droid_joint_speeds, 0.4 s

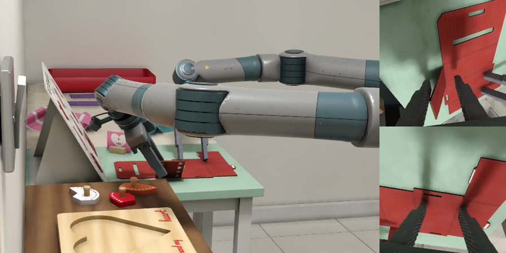R joints 90 16 -94 58 -54 85 -89, 680 -14 19, -34 43 -84, -79 -62 0, 60. L joints 94 38 -99 71 131 -77 59, 685 176 43, -18 -57 -80, 58 -72 38, 45. Torso joints 527. Base. Camera -66 1556 538, 42 -87 -24, -90 -44 3

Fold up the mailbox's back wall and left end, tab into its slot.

[0.00, 0.00, 0.00, 0.00, 0.00, 0.00, 0.00, 0.53, -0.01, -0.04, 0.01, -0.09, 0.01, -0.06, -0.07, 0.65, 0.000, 0.000, 0.000, 0.000]
